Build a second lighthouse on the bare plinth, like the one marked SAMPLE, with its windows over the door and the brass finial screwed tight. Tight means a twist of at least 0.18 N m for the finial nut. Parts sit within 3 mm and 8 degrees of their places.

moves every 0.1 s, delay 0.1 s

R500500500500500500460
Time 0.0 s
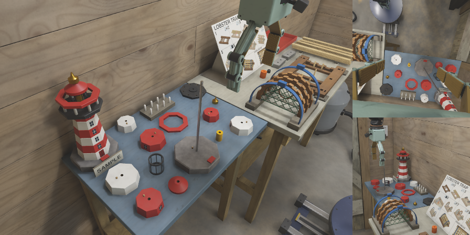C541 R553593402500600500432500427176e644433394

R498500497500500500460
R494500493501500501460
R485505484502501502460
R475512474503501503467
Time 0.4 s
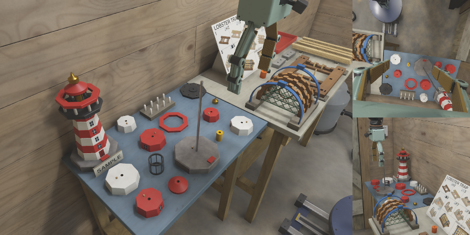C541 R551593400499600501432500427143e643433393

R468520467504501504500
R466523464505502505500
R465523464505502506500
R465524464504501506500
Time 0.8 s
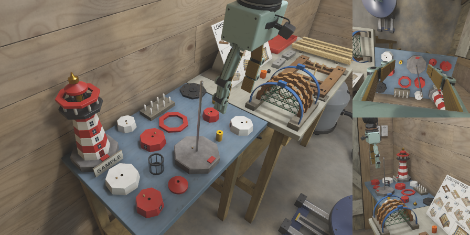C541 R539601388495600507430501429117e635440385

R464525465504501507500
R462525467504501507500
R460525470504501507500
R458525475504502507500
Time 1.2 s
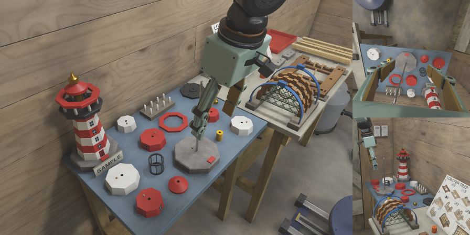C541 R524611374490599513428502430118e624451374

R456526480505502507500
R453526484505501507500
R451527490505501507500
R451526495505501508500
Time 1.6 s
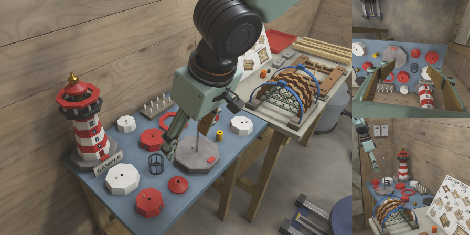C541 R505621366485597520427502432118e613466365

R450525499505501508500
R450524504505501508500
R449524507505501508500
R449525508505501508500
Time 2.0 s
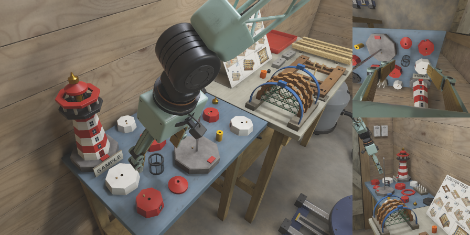C541 R485631366479594527425502434117e602485361

R451524507505501508500
R454524507505501507500
R461523506504500507500
R467523506504500506500
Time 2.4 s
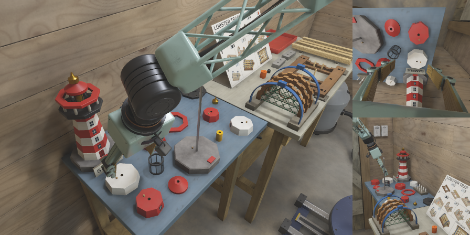C541 R467641368476591532423502436117e592507359

R478520505503500506500
R487518503
R495511502
hold
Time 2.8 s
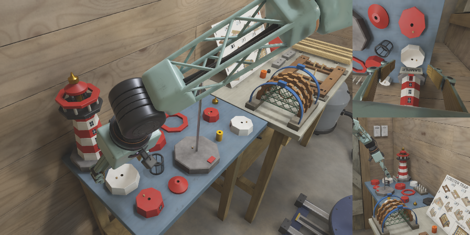C541 R459649370472589535423501437118e588522358

hold
hold
R500501501
R500506501
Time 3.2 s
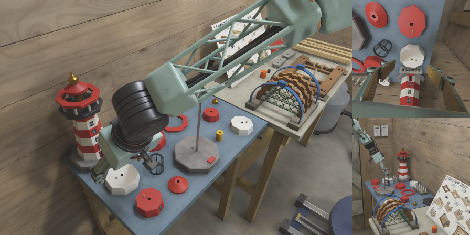C541 R459650370470589535423500436117e588521358

R500511500
R501519500
R501524500
R500522500
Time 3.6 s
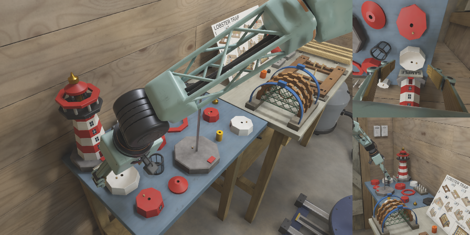C541 R459655370471589535423500436117e587524358

R499515500
R500505500
hold
hold
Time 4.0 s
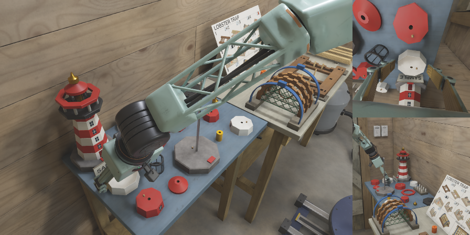C541 R459660370470589535423500436117e586529358

hold
R500500500500500500460
R500500500500500500460
R500500500500500500460
R500500500500500500461
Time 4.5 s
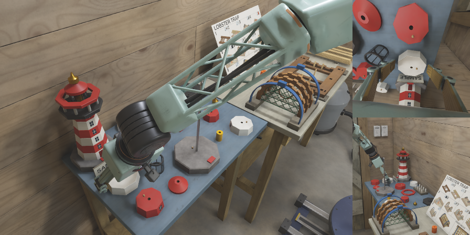C541 R459660370470589535423500436113e586528358

hold
hold
R500499500
R500492500
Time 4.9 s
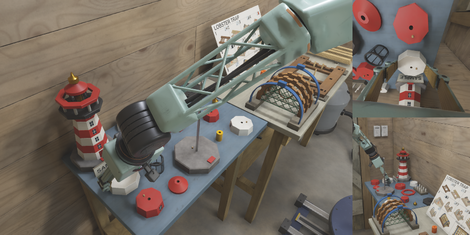C541 R459660370470589535423500436097e586528358

R500482500
R504466501500503500500
R509454504500507499500
R517448508500513499500
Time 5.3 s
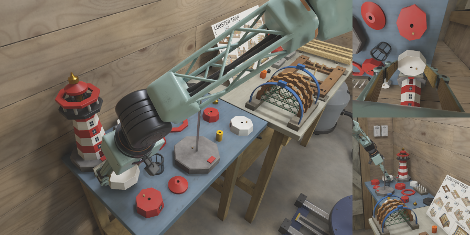C541 R460651370470588536422499438097e587523358

R524448510500519498500
R527451512500522498500
R529452512501523498500
R530452513501524498500
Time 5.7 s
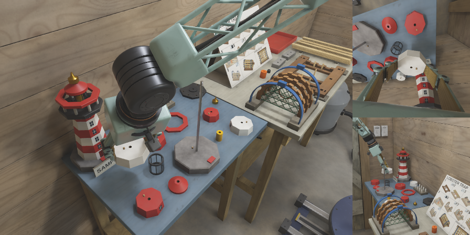C541 R469630374479589541409498459097e592507358

R530452513501524498500
R529451514501524497500
R529452513501524497500
R530453513501524497500
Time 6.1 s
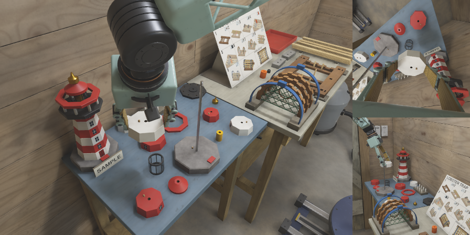C541 R481611379493589545401497490097e596496360

R530452513501524498500
R531452513500524498500
R532453513500525497500
R533455514500525497500
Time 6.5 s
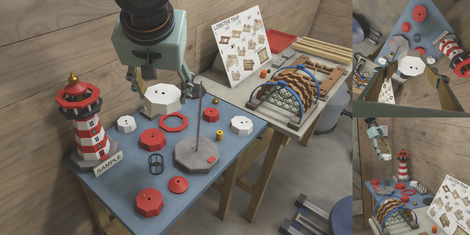C541 R494591385508589544403497522097e600487363

R535459515500525497500
R541467518501526497500
R544479518500525497500
R538494516500520497500
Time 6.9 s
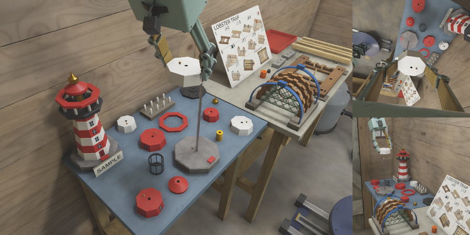C541 R509576391523589539416497554097e604478369

R528506512500514497500
R515512506
R506512502500503498500
R501506500
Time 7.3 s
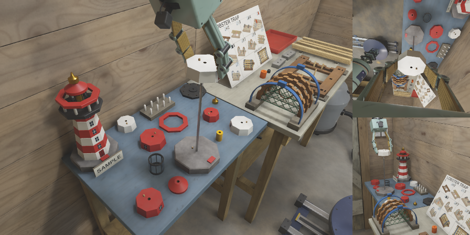C541 R519578395531589535426499567097e607473374

hold
hold
hold
R499502500
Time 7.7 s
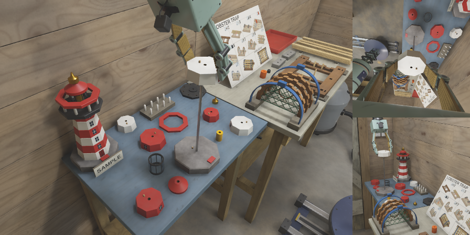C541 R519579395531589534426500568097e606474375

R497505500
R496507500
R497506499
R499503499
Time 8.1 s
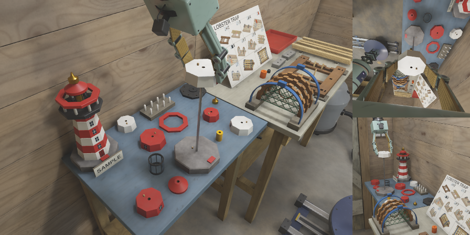C541 R518581395531589534426500568097e605475375

R500501500
hold
hold
hold
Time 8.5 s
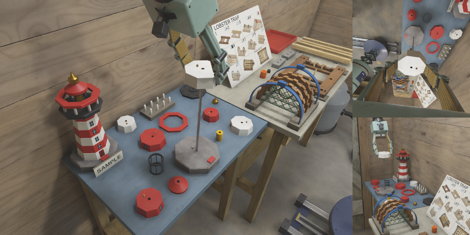C541 R518582395531589534426500568097e605476375

R500502500
R500504500
R500506500
R500506500
R500504500
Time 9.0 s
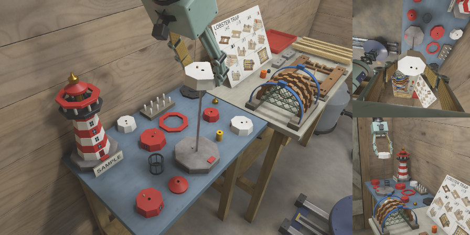C541 R518584395531589534426500568097e605476375

hold
hold
R500507499
R500516500
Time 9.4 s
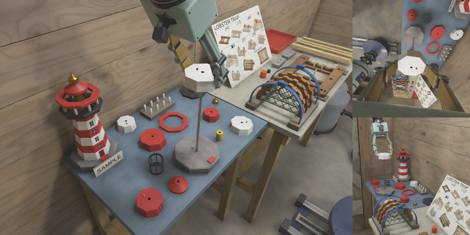C541 R518585395531589534426500568097e605477375

R500531500
R500541500
R500549500
R500550500
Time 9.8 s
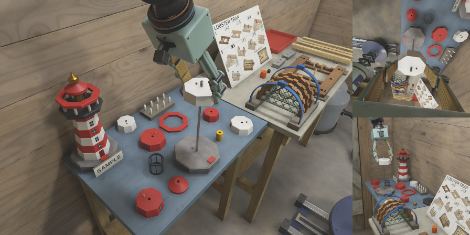C541 R518598395532588534427500568097e602481374

R500551500
R500550500
R500550500
R500551500
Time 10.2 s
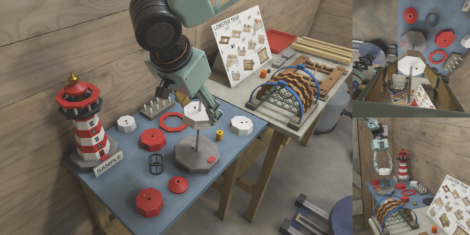C541 R518619395532588534427500568097e597491374

R500549500
R500547500
R500542500
R500537500
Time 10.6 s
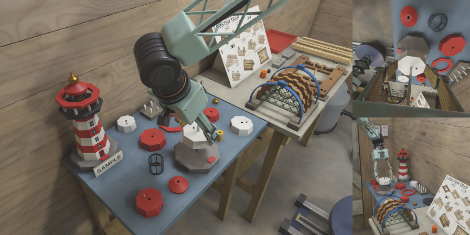C541 R518639395532588534427500568097e592502374

R500529500
R500523500
R500516500
R500510500
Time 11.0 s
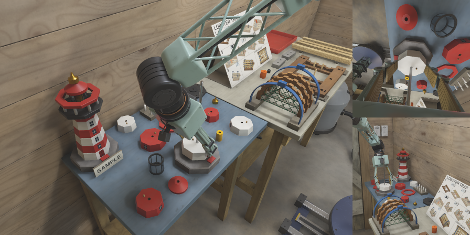C541 R518651395532588534426500568097e589510373

hold
R500501500
hold
hold
R500501500500500500513
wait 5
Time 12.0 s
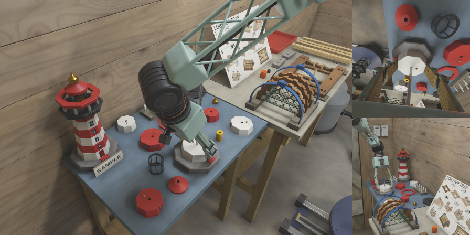C541 R518653395531589534426500568097e589511373

hold
hold
hold
hold
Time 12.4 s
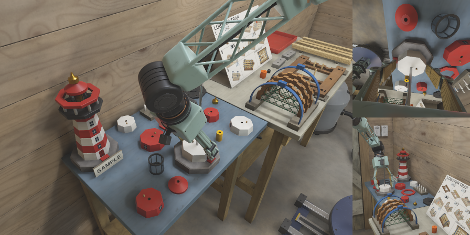C541 R518653395531589534426500568110e589511373

R499496499
R497491496
R490483491498500502500
R480477485495499504500
R469478484489497509500
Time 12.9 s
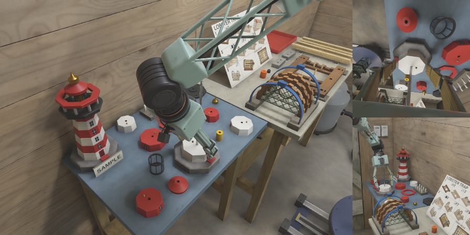C541 R516650393530589534426499568110e589510373

R459488485483495514500
R455496495478495517500
R453500505475495519500
R455500517474495520500
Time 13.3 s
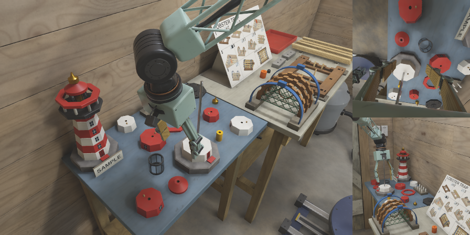C541 R501644388514598517422500563110e592503378

R458498525474494520500
R464500531474495519500
R473500535474495518500
R482500538475496516500
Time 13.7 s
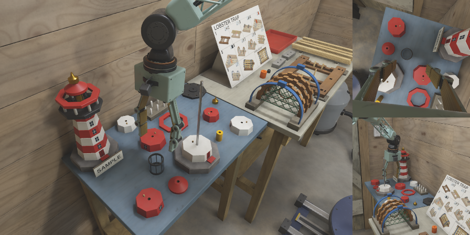C541 R484644396491598485418501557110e593500399

R490505538477496515500
R496510534481497513500
R499513522487498509500
R500512509
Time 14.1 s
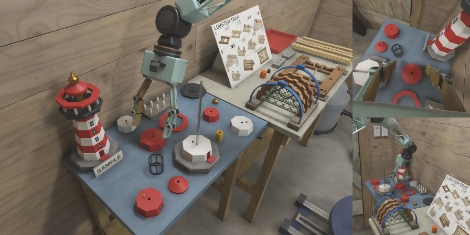C541 R480645410475587458414500551110e595505422

R500509501
hold
hold
R500501500
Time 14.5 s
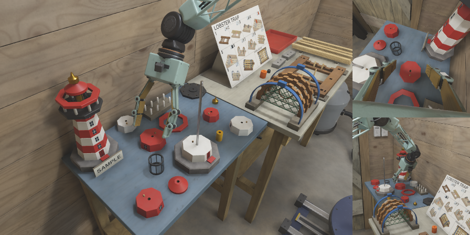C541 R480649413472584453414500551110e595508427

hold
hold
R500503500
R500509500
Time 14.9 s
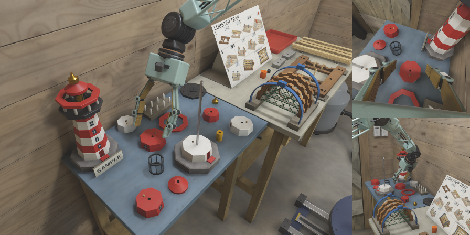C541 R480649413472584453414500551110e595508427

R500518500
R500526500
R500526500
R500519500
